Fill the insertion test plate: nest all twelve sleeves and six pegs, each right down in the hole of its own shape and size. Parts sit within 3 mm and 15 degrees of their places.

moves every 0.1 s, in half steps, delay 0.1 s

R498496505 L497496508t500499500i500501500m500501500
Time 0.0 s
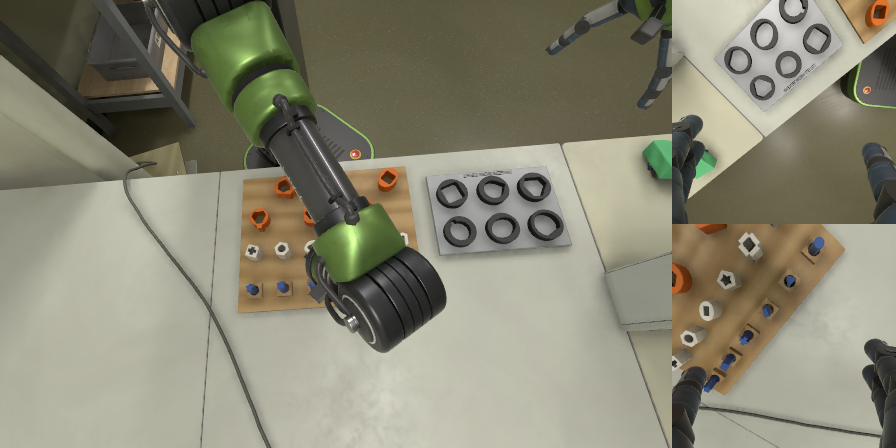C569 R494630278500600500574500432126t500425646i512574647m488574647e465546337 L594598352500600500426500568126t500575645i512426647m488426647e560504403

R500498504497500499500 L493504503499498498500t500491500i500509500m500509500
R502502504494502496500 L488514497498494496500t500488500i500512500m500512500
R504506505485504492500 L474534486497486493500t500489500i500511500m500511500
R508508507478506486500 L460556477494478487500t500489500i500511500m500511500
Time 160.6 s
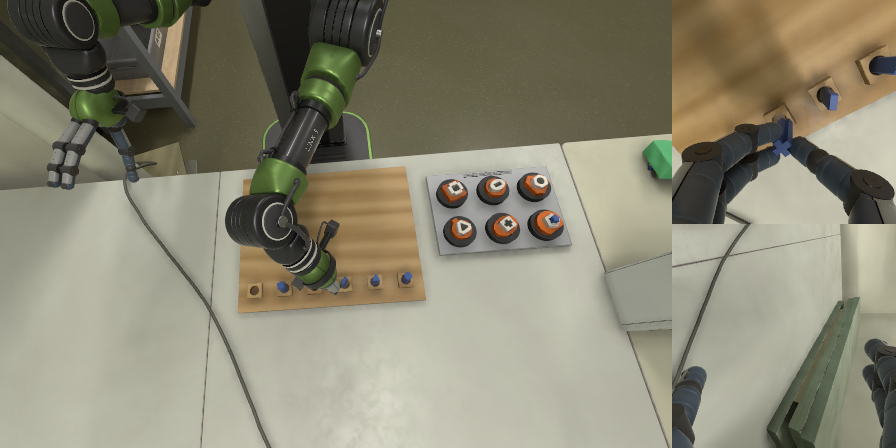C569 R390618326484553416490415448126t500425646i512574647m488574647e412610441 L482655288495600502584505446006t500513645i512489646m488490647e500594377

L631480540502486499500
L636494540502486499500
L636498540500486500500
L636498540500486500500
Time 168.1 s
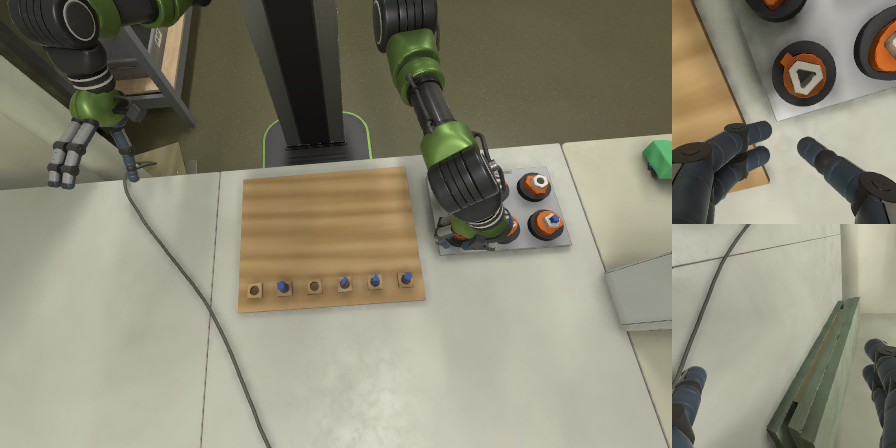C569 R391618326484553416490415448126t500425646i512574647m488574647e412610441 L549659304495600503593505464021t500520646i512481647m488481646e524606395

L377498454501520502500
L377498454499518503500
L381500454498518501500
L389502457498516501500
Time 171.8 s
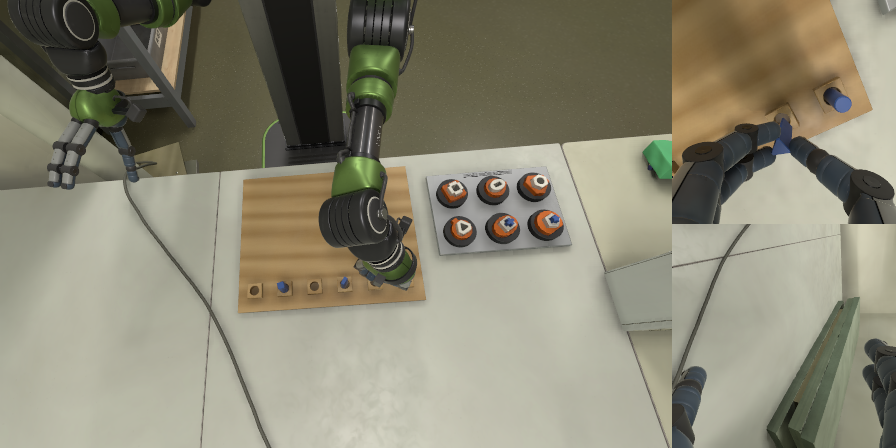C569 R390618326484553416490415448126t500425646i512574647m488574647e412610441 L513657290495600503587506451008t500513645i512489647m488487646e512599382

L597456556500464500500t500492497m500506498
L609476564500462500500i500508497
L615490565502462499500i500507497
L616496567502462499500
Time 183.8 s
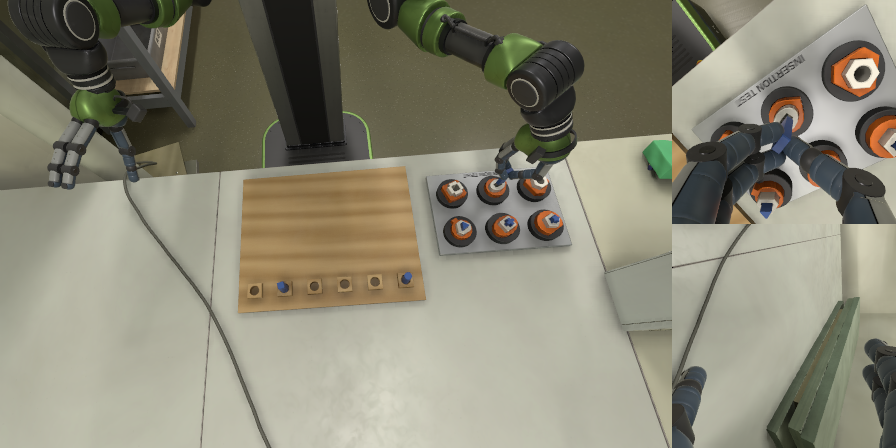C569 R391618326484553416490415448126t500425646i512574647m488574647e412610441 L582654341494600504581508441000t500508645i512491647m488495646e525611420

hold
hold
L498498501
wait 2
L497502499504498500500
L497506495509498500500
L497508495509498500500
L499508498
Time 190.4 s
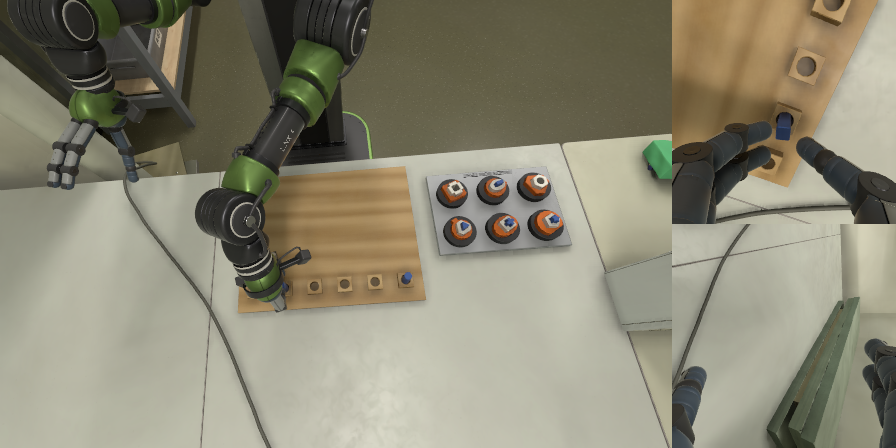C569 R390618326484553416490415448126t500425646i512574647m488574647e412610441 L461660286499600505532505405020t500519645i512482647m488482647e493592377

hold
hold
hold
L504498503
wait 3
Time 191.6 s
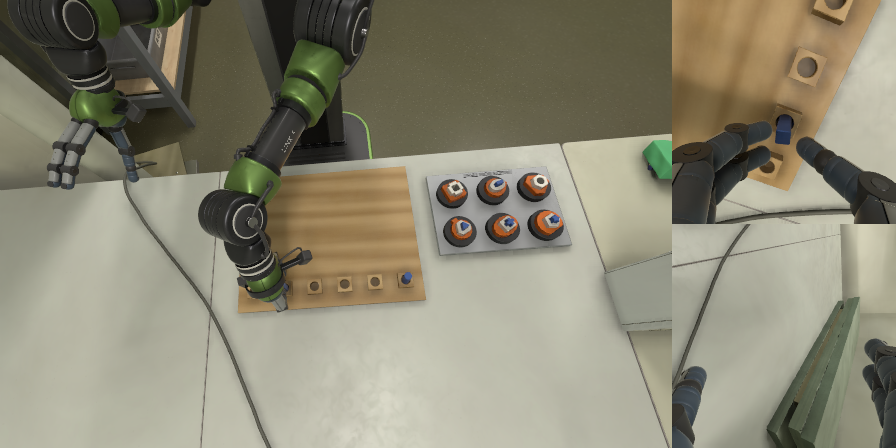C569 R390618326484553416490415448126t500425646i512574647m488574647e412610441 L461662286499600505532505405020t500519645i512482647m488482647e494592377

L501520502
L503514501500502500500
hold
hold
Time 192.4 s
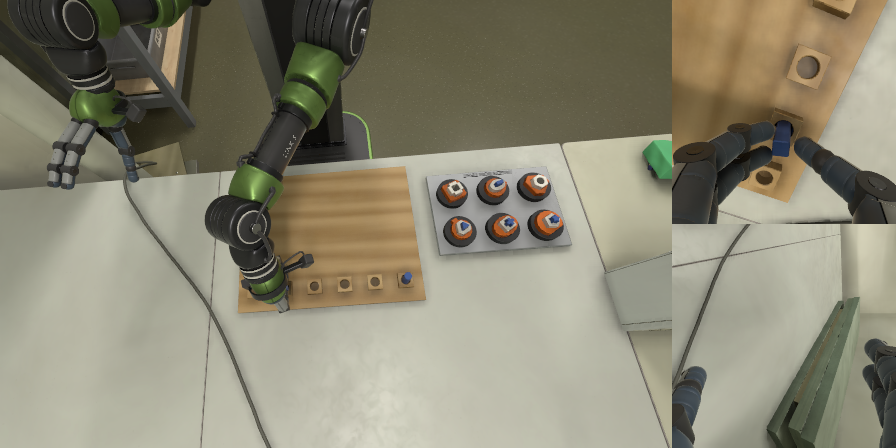C569 R390618326484553416490415448126t500425646i512574647m488574647e412610441 L461666286499600505531505405015t500516645i512485647m488485647e493591376

Lt500495500i500506500m500505500
Lt500500499i500506500m500501500
Lt500497498i500503498m500503498
Lt500493497i500504497m500506497
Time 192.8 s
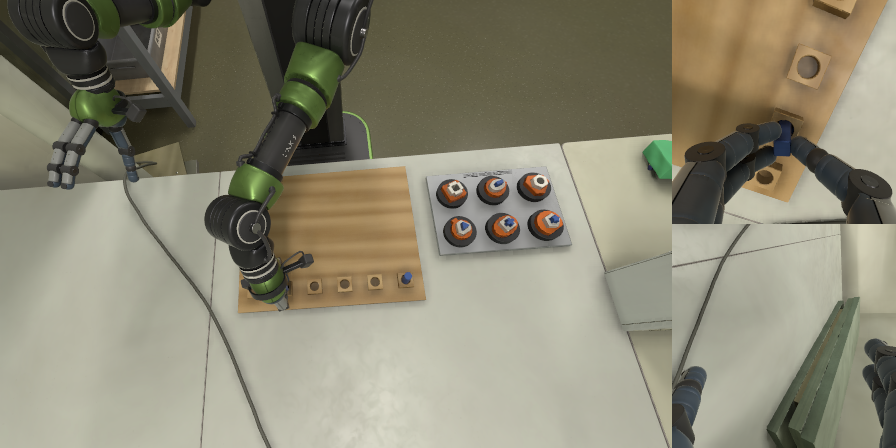C569 R390618326484553416490415448126t500425646i512574647m488574647e412610441 L461666286499600505531505405008t500514646i512489648m488487648e493591376

L501496502t500491497i500504497
L501484502t500493498i500503499m500504499
L504468503500498500500m500506498
L510448507500490500500t500495498
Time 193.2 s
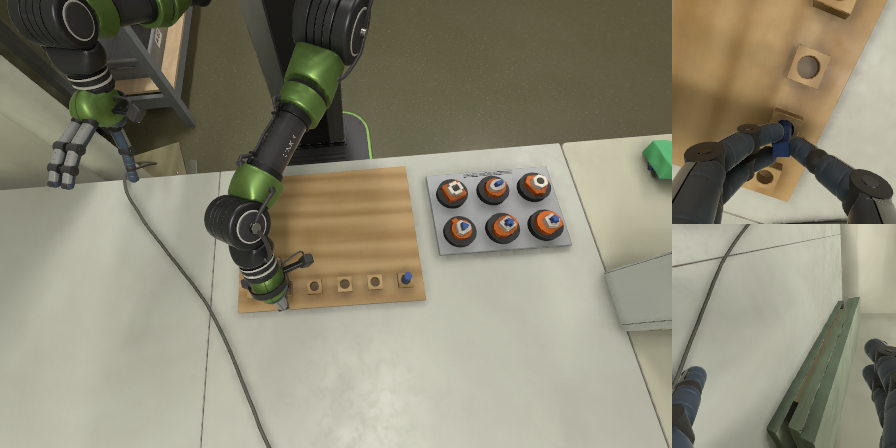C569 R390618326484553416490415448126t500425646i512574647m488574647e412610441 L461666286499600505531505405006t500512645i512491646m488487647e493591376

L519434513500480500500i500503499m500507497
L546434527500466500500
L570444540500458500500t500494497m500508497
L591466552499454498500t500493497i500504498m500508497
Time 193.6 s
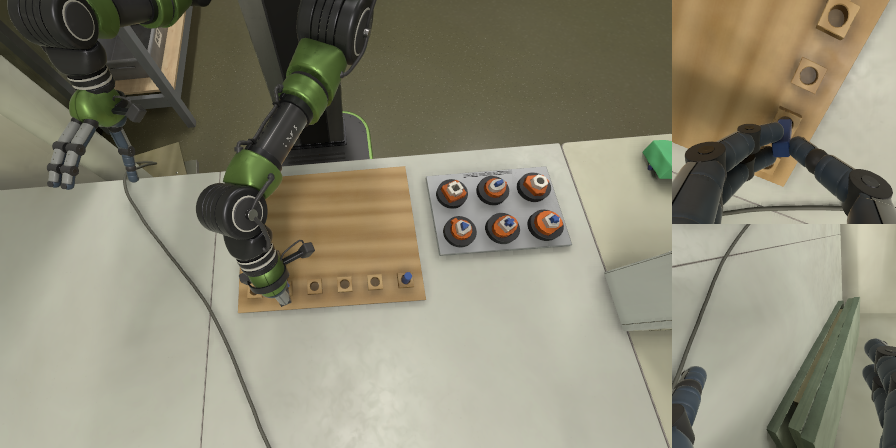C569 R390618326484553416490415448126t500425646i512574647m488574647e412610441 L464656287498600505540505409006t500512645i512491646m488487647e495594379

L599482555499452498500
L602494558499452498500m500509497
L602498558499452498500i500503499
L602500558499452498500
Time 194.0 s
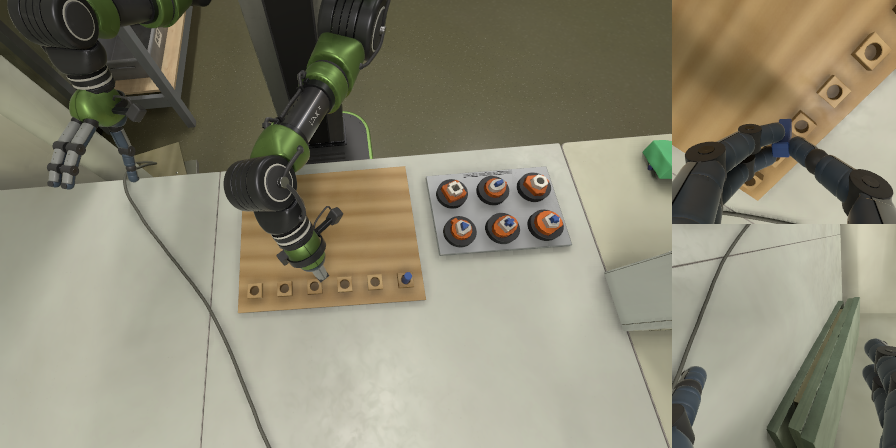C569 R390618326484553416490415448126t500425646i512574647m488574647e412610441 L480652296497600503564504423005t500512645i512492646m488487647e502601388

L602498558500452500500
L603498560502450499500
L603500560502452499500
L602500558502452499500
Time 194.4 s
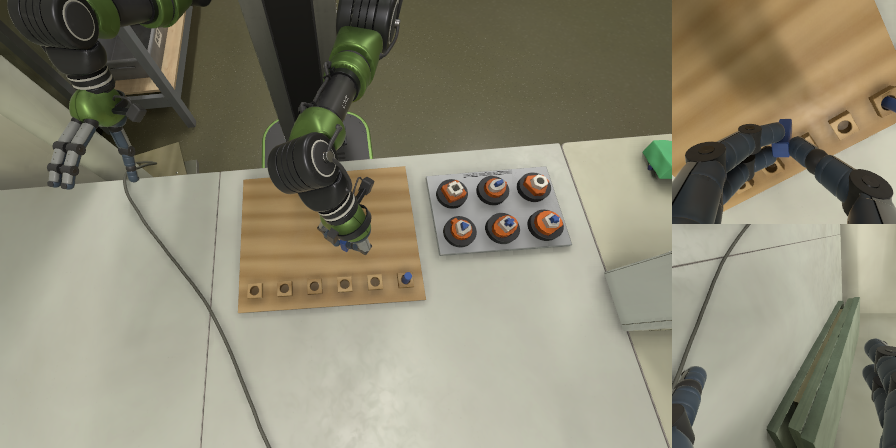C569 R390618326484553416490415448126t500425646i512574647m488574647e412610441 L497651306496600502583504445005t500512645i512492646m488487647e509606397

L602500558500452500500
L602498556499452498500
L602500558499452498500
L602498556500452500500
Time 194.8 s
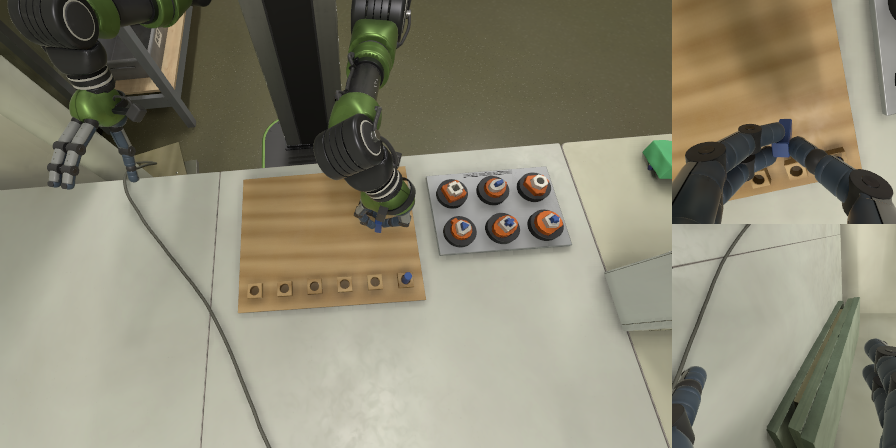C569 R390618326484553416490415448126t500425646i512574647m488574647e412610441 L515652316496600501595504471005t500512645i512492646m488487647e515609405

L601500559500452500500
L601500559502452499500
L601500559502452499500
L602498558500452500500
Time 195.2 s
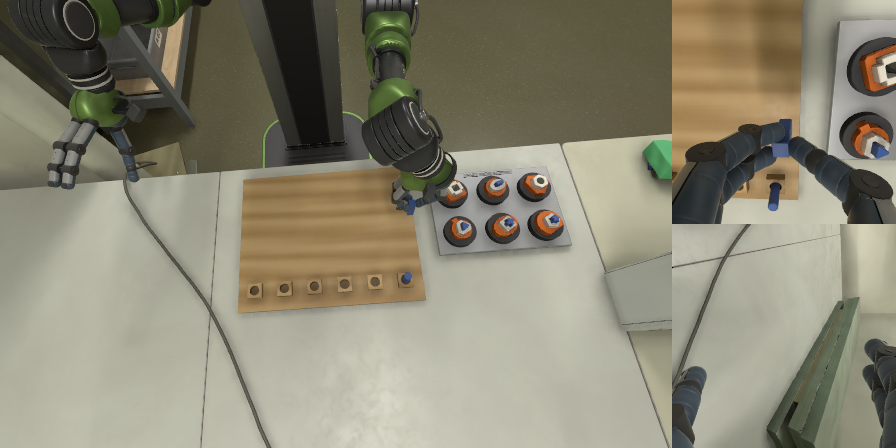C569 R391618326484553416490415448126t500425646i512574647m488574647e412610441 L532652326495600499600504499005t500512645i512492646m488487647e519610412

L600500557501452502500
L594500555501454502500
L585504549503460501500
L564508536502470499500
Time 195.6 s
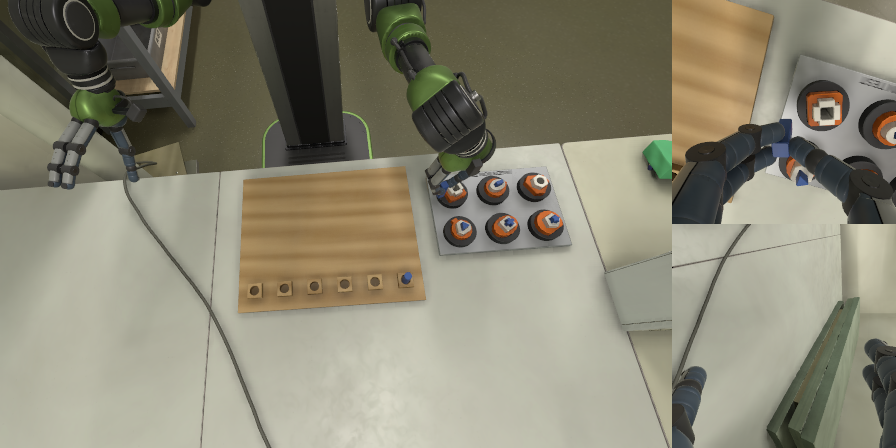C569 R391618326484553416490415448126t500425646i512574647m488574647e412610441 L549652336495600498596506527005t500512645i512492646m488487647e521611416

L542512524502480499500
L520508515
L508504507
L502500504499498498500i500502500m500510496
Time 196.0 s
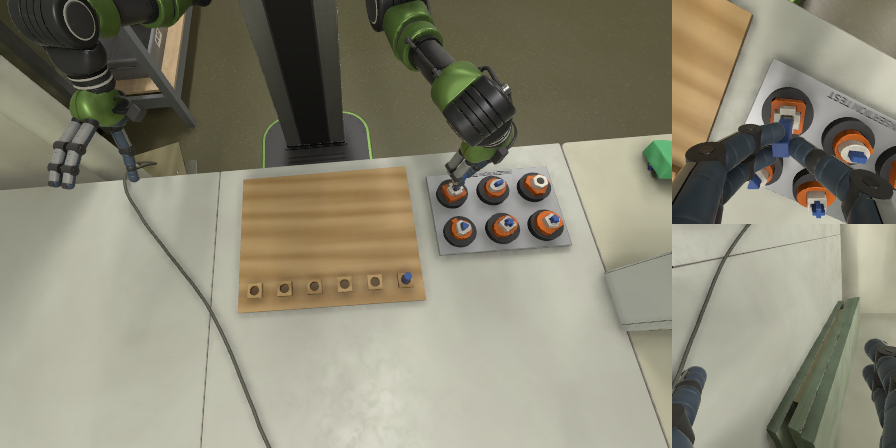C569 R391618326484553416490415448126t500425646i512574647m488574647e412610441 L558653341495600498591506541005t500512645i512492646m488487647e522611417

hold
hold
L499502503498508501500
L499504503496516502500
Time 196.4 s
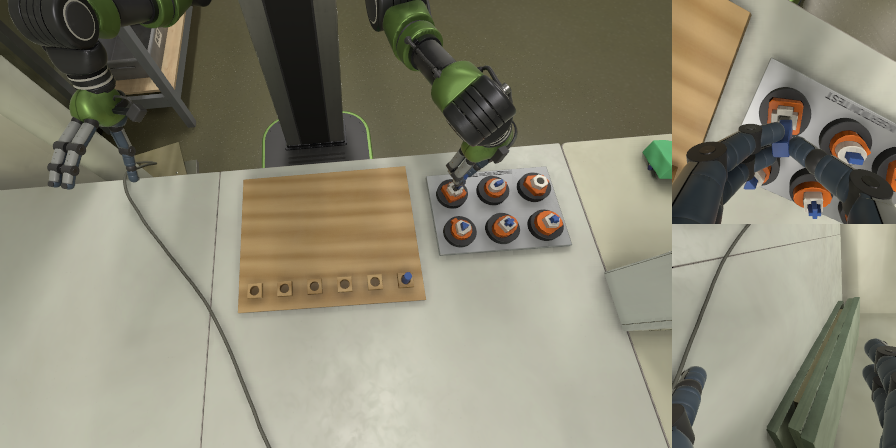C569 R391618326484553416490415448126t500425646i512574647m488574647e412610441 L559654341495600498591505542005t500512645i512492647m488487647e522611417

L499506503495522504500
L501504502494522505500
L501504502495516503500
L501504502496508502500
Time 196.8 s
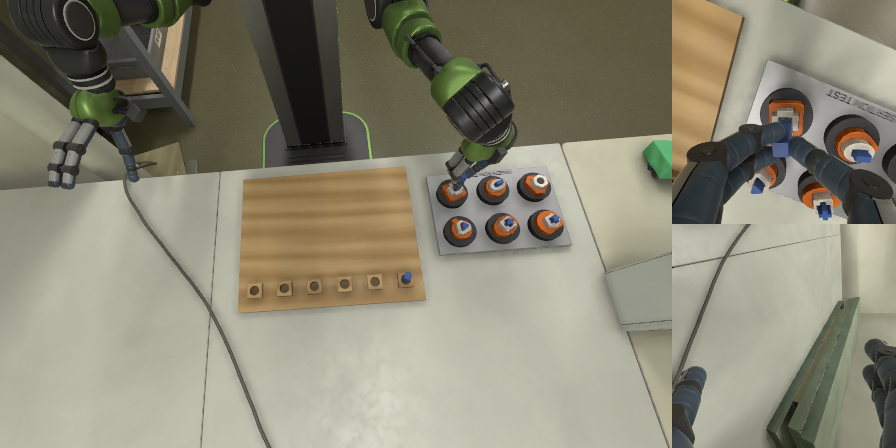C569 R391618326484553416490415448126t500425646i512574647m488574647e412610441 L559655341493600496594508532005t500512645i512492647m488488647e522611419

L498506501
L498508501
L499510503
L499514503
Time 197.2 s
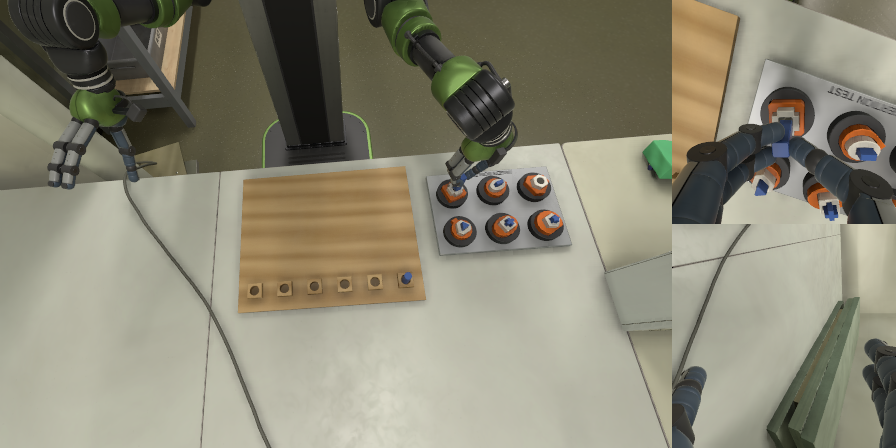C569 R391618326484553416490415448126t500425646i512574647m488574647e412610441 L559656341492600495595509528005t500511645i512492647m488488647e522612420

L499520503
L499528503
L500528500
L501528502
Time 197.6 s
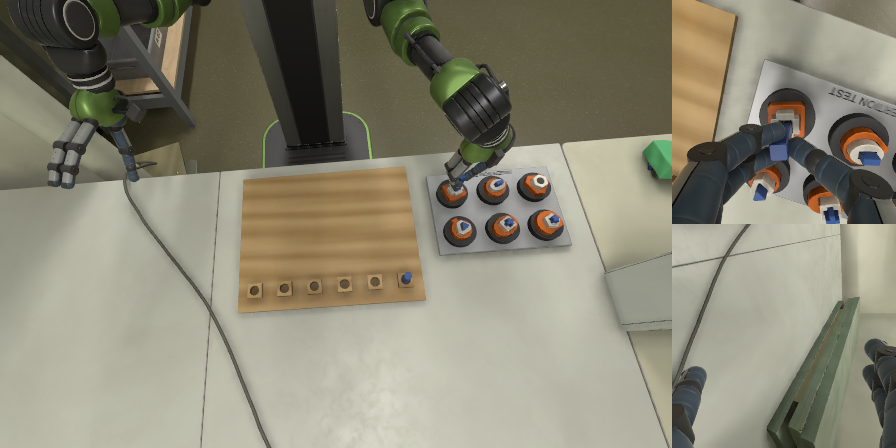C569 R390618326484553416490415448126t500425646i512574647m488574647e412610441 L558658341492600495596509528004t500511644i512492646m488488646e521612421

L501528502
L499528503
L500520500
L500512500
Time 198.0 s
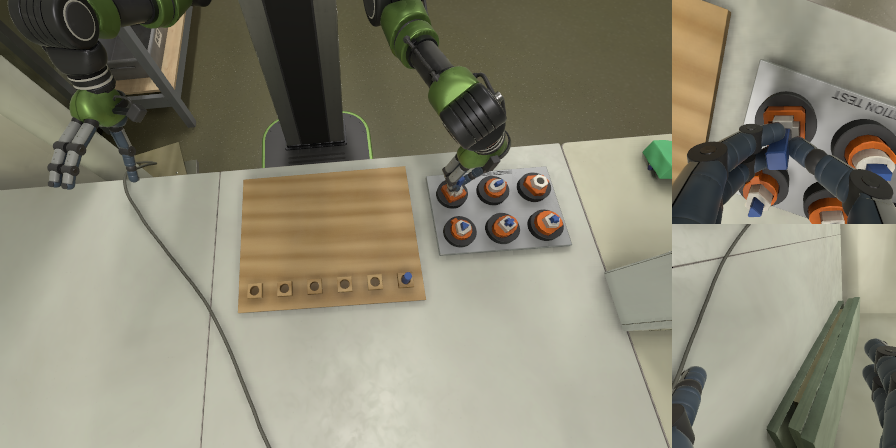C569 R391618326484553416490415448126t500425646i512574647m488574647e412610441 L559663341492600495595509528004t500511644i512492647m488488646e521612421

hold
hold
hold
hold
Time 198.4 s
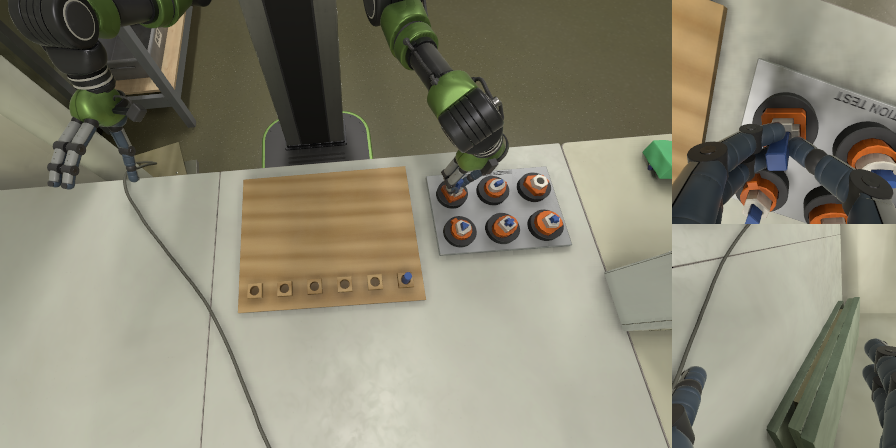C569 R391618326484553416490415448126t500425646i512574647m488574647e412610441 L559664341492600495595509528004t500511644i512492646m488488646e521612421

hold
hold
L498500501
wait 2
Lt500495498i500502498m500509496
L500498500
L498492501
L498490501
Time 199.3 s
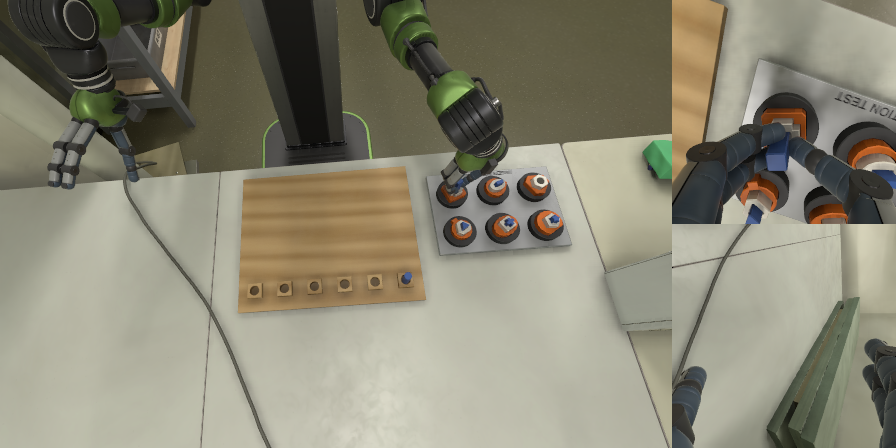C569 R391618326484553416490415448126t500425646i512574647m488574647e412610441 L558664341492600495595509528004t500511644i512492646m488488646e521612421

hold
hold
hold
L501482502
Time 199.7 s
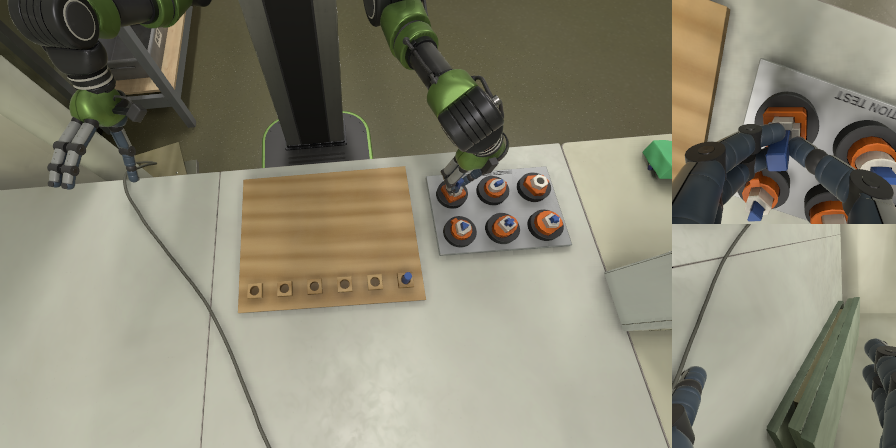C569 R391618326484553416490415448126t500425646i512574647m488574647e412610441 L558663341492600495595509528004t500511644i512492645m488488646e521612421

L498464501500502500500
L491434504500508500500
L475416507501514502500
L442414518501520502500
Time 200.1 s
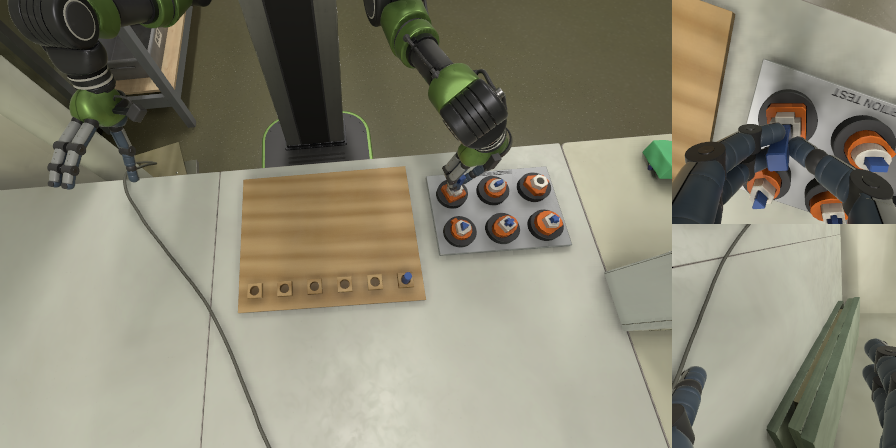C569 R391618326484553416490415448126t500425646i512574647m488574647e412610441 L558658341492600495596509527004t500511644i512492646m488488646e521612421

L409430527501522502500i500501500
L384458535501524502500
L374488537501526502500
L376524536501526502500
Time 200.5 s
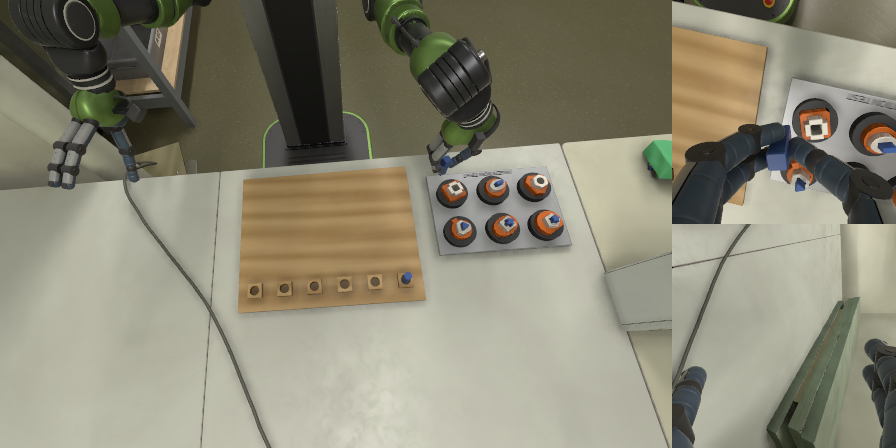C569 R391618326484553416490415448126t500425646i512574647m488574647e412610441 L545646344491600496598509515004t500511644i512492646m488488646e519612426

L387556533501526502500
L416584524502526504500
L444598517502524504500
L472588511502518504500
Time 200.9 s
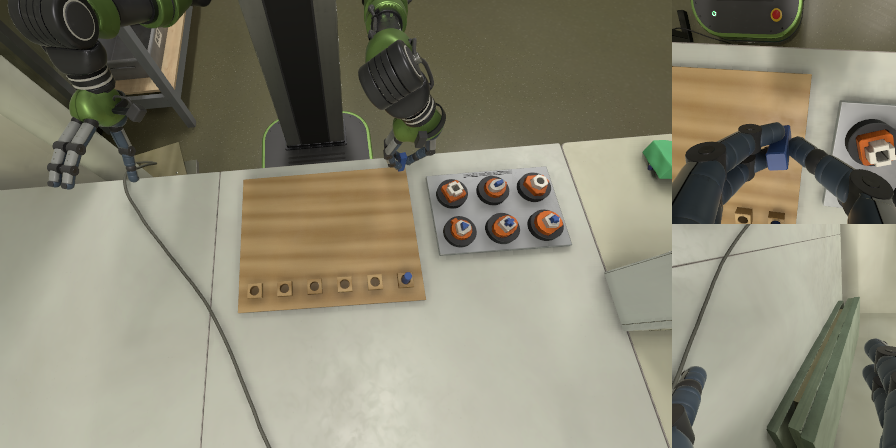C569 R390618326484553416490415448126t500425646i512574647m488574647e412610441 L525653349491600498600509500004t500511644i512492646m488488646e519612435

L487566506499512503500
L497536504
L499516503
hold
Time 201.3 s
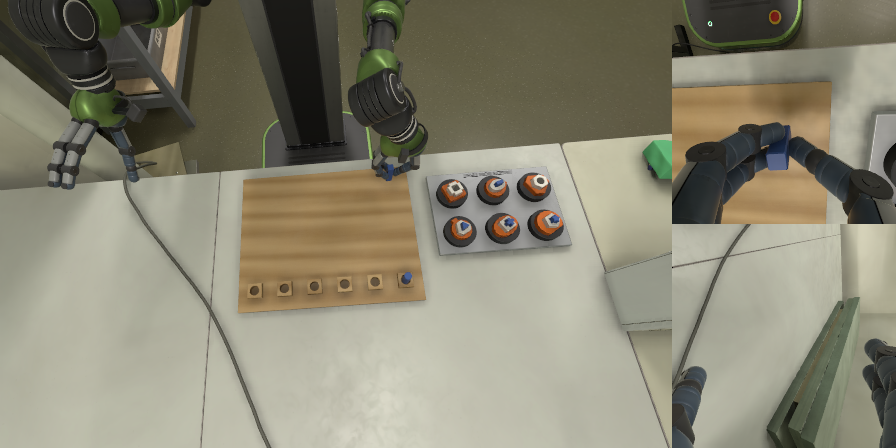C569 R391618326484553416490415448126t500425646i512574647m488574647e412610441 L522665350489599500599511491004t500511644i512492646m488488646e520612438

hold
hold
L498504501504500498500
L498508501507500497500
L498518501507500497500
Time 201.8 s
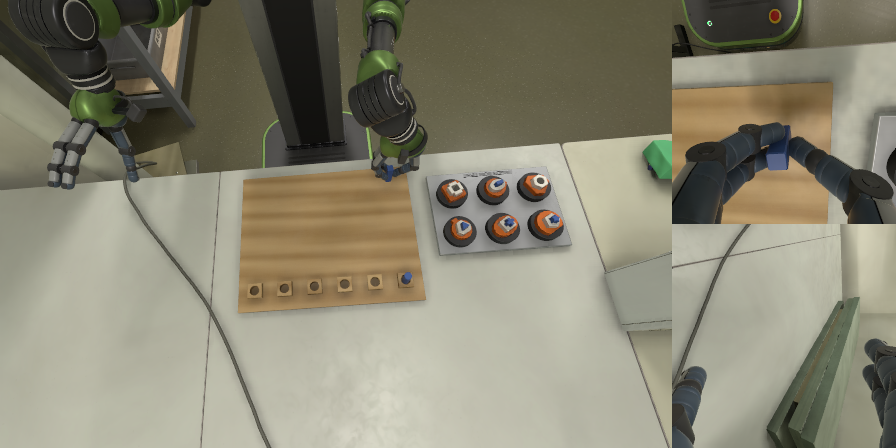C569 R391618326484553416490415448126t500425646i512574647m488574647e412610441 L522666350489599500599511491004t500511644i512492646m488488646e520612438

L501524502
L501524502
L501518502
hold
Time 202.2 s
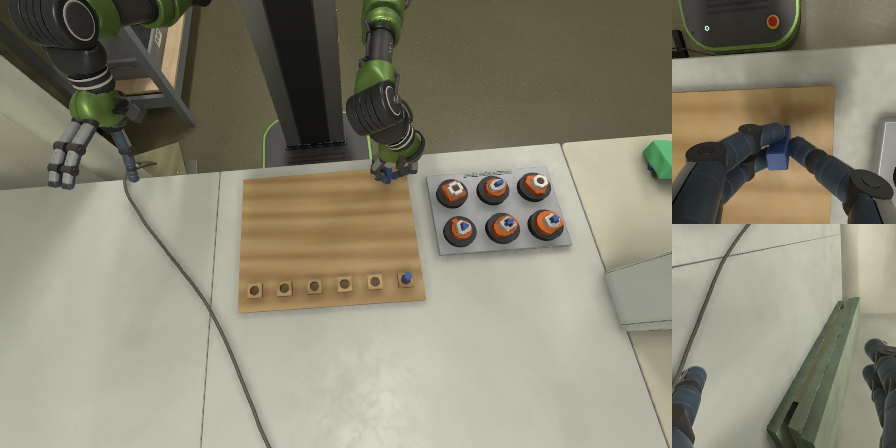C569 R391618326484553416490415448126t500425646i512574647m488574647e412610441 L522670350490599503599510491004t500511644i512492646m488488646e520612436

Lt500496499m500507497
Lt500499500i500501500m500502499
Lt500501500i500499500m500499500
Lt500502500i500497500m500498500
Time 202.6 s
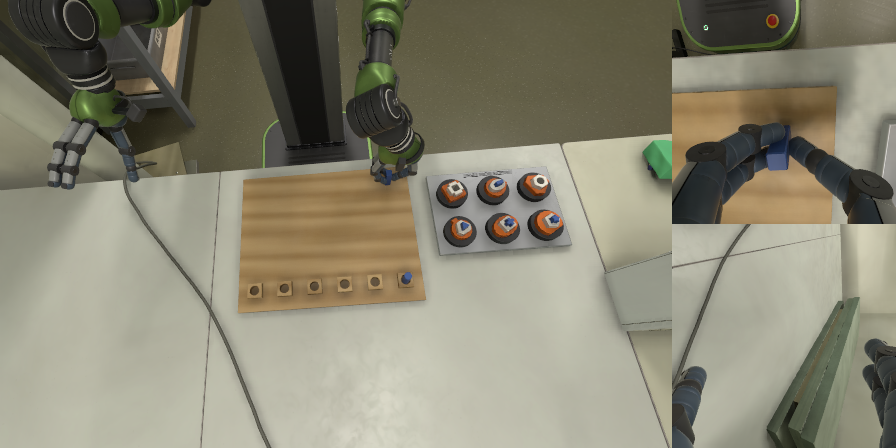C569 R391618326484553416490415448126t500425646i512574647m488574647e412610441 L522671351490599503599510491005t500512645i512492646m488487646e520612436

Lt500503500i500496500m500497500
Lt500504500i500495500m500496500
Lt500510500i500488500m500491500
Lm500493500
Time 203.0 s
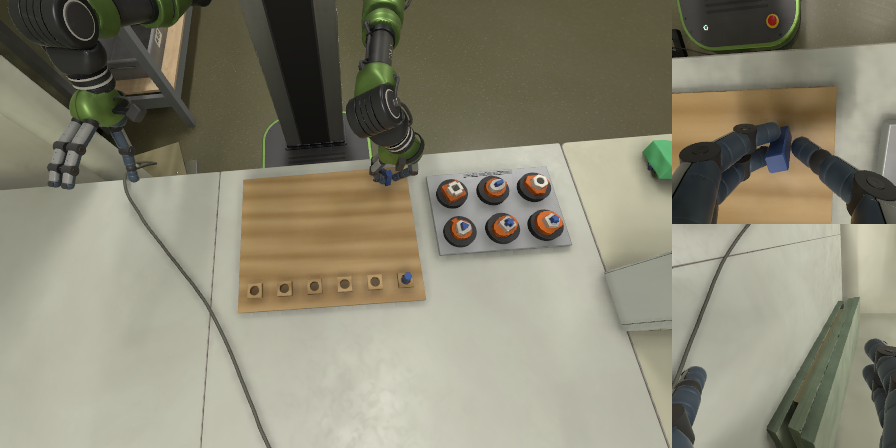C569 R391618326484553416490415448126t500425646i512574647m488574647e412610441 L522671351490599503599510491013t500516645i512487646m488483646e520612436

hold
hold
Lt500501501
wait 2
L500488500
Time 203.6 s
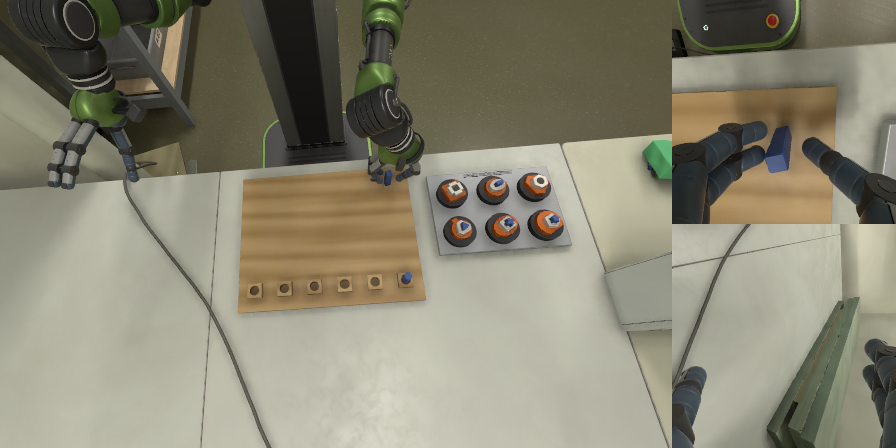C569 R391618326484553416490415448126t500425646i512574647m488574647e412610441 L522671351490599503599510491029t500524646i512478646m488477646e520612436

L503476501
L503460501
L503452501
L503452501
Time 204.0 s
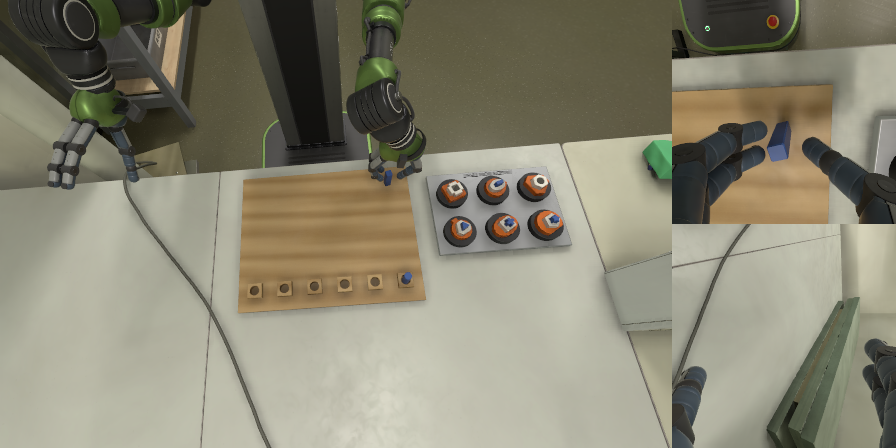C569 R391618326484553416490415448126t500425646i512574647m488574647e412610441 L522667350490599503599510491029t500524646i512478646m488477646e520612436

L503460501
L503474501
hold
hold
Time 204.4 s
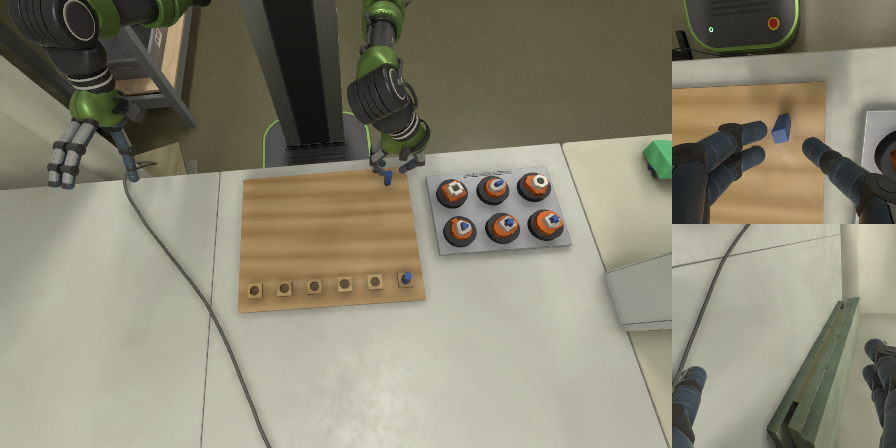C569 R391618326484553416490415448126t500425646i512574647m488574647e412610441 L522661350490600503599510491029t500524646i512478646m488477646e520612436

hold
L501498502499508498500t500495500i500503501m500504501
L501498502499516498500i500504501m500504501
L499496503499520498500i500504500m500504500
L498496501497524499500t500496499i500503499m500503499
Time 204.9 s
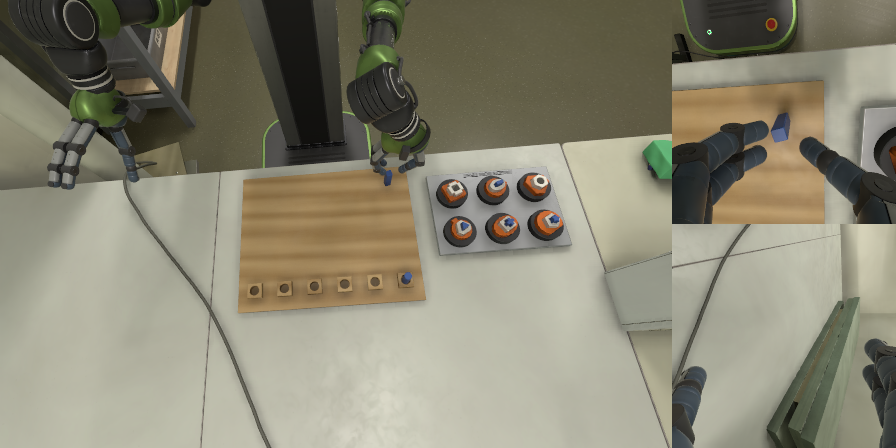C569 R391618326484553416490415448126t500425646i512574647m488574647e412610441 L523660350491600503599509487024t500521646i512480647m488480647e520612436

L498496501496530497500t500499500i500501500
L498496501496534497500i500501500m500501500
L498498501496536497500
L497498499496534497500
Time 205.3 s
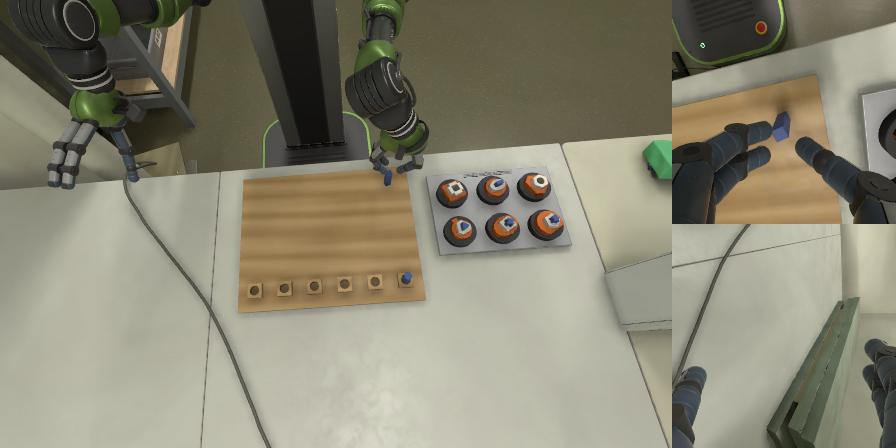C569 R391618326484553416490415448126t500425646i512574647m488574647e412610441 L522660350493600504595508471019t500518645i512482647m488482646e520612438

L497498499496528497500
L498500501497520499500
hold
hold
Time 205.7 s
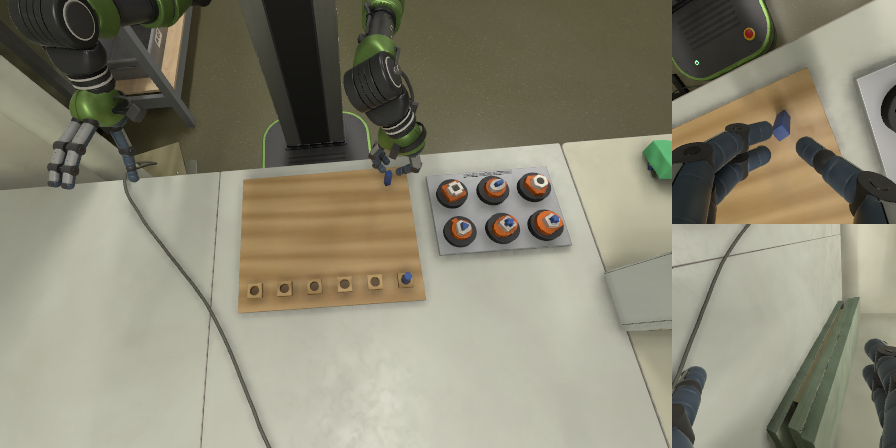C569 R391618326484553416490415448126t500425646i512574647m488574647e412610441 L522660350495600503589506455019t500519646i512482647m488482647e520611441

hold
L498506501
L498516501500502500500
L498524501
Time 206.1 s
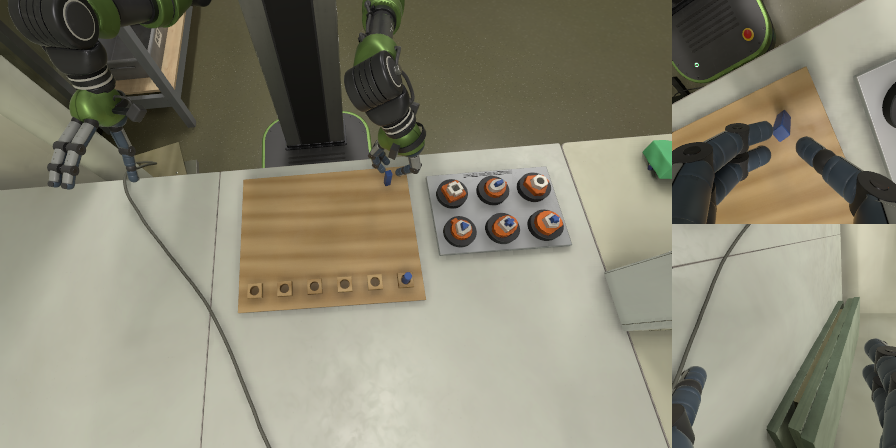C569 R391618326484553416490415448126t500425646i512574647m488574647e412610441 L522660350495600503588506453019t500519646i512482647m488482647e520611442

L501526502
L501524502
L501522502
L501516502
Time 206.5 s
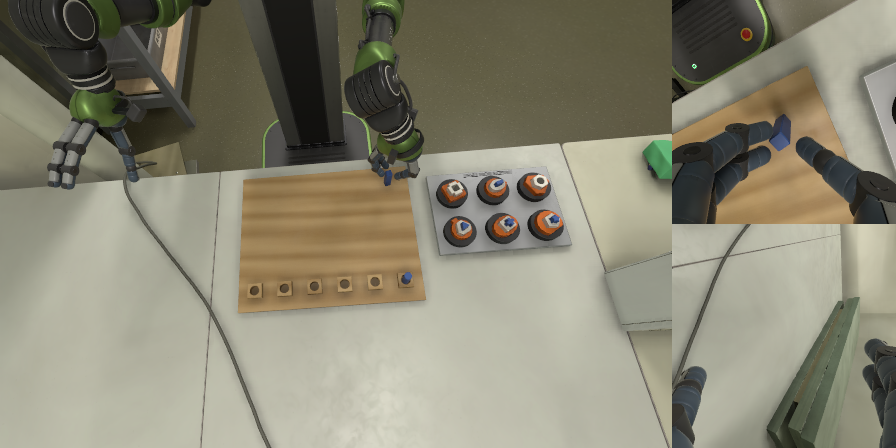C569 R391618326484553416490415448126t500425646i512574647m488574647e412610441 L522665350495600503588506452019t500519646i512482647m488482647e521611442

hold
hold
Lt500495500i500504500m500504500
Li500505500m500505500
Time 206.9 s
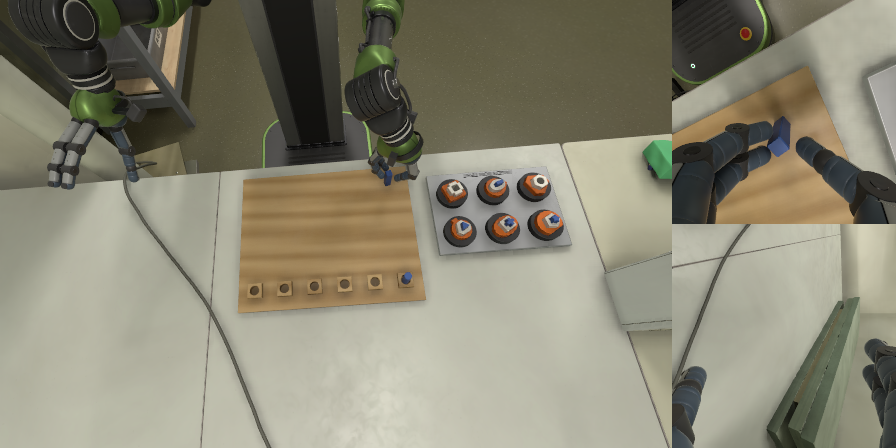C569 R391618326484553416490415448126t500425646i512574647m488574647e412610441 L522666350495600503588506452019t500518646i512483647m488482647e521611442

Lt500495500i500505500m500505500
Lt500495500i500505500m500505500
Lt500495500i500505500m500505500
Lt500499500i500501500m500501500
Lt500496498i500503498m500503498
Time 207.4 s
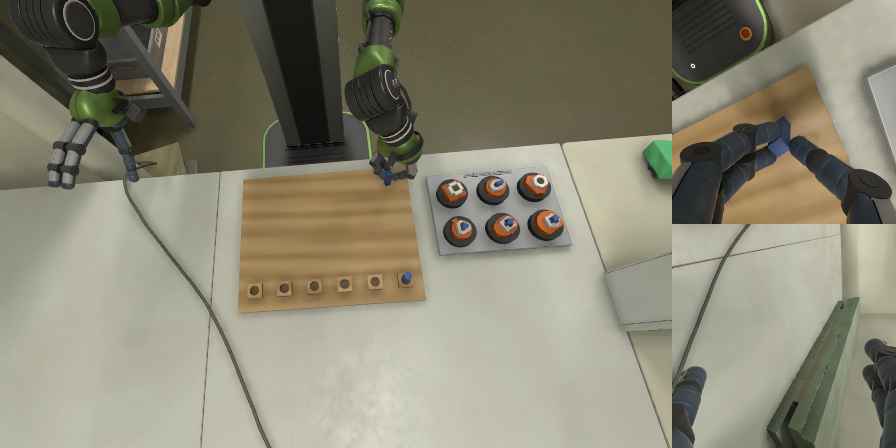C569 R391618326484553416490415448126t500425646i512574647m488574647e412610441 L522666350495600503588506452008t500513646i512488647m488488647e521611442

Lt500493496i500505497m500505497
L499498503t500491496i500507497m500507497
L499486503
L501470502
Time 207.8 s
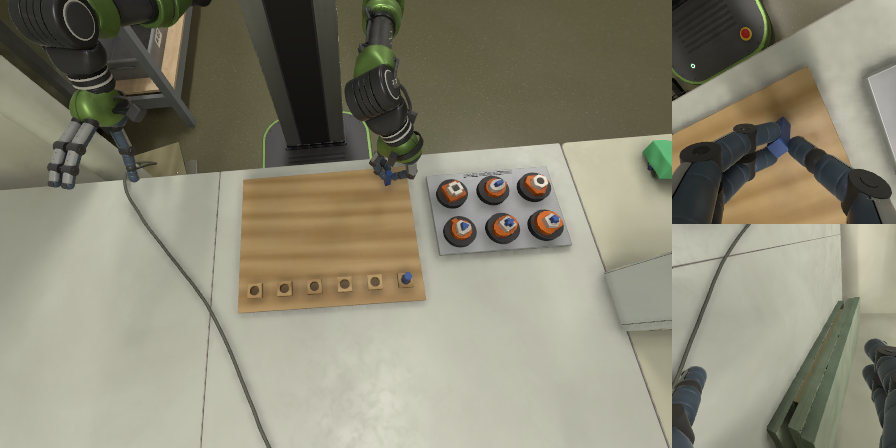C569 R391618326484553416490415448126t500425646i512574647m488574647e412610441 L522666350495600503588506452006t500511645i512488646m488488646e521611442

L510444498500498500500
L527428492500496500500
L561430485500492500500
L593446476500490500500
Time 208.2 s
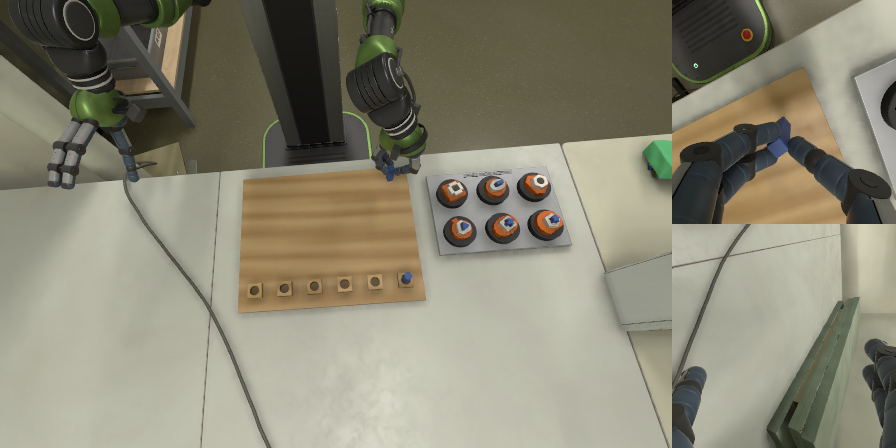C569 R391618326484553416490415448126t500425646i512574647m488574647e412610441 L523659349495600503588506453006t500511645i512488646m488488646e520611441

L619468471499488498500
L628484466499488498500
L624496468499490498500
L614502471499490498500
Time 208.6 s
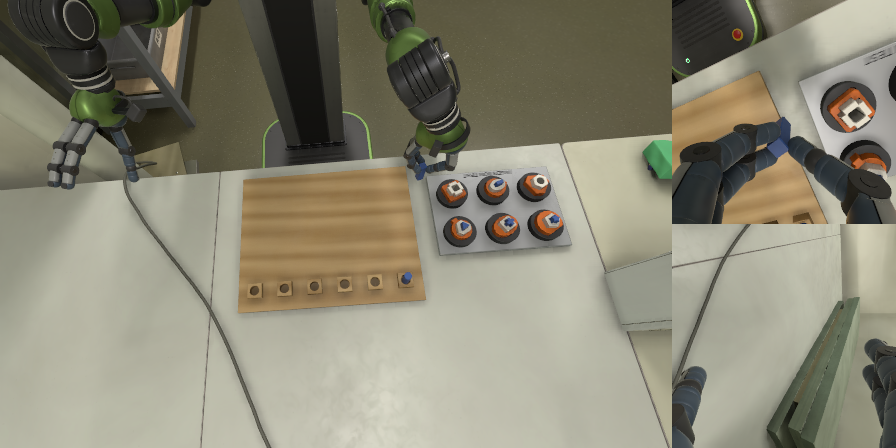C569 R391618326484553416490415448126t500425646i512574647m488574647e412610441 L541652344494600502591506459006t500511645i512488646m488488646e518612435

L587508479
L558512486501494497500
L529510495
hold
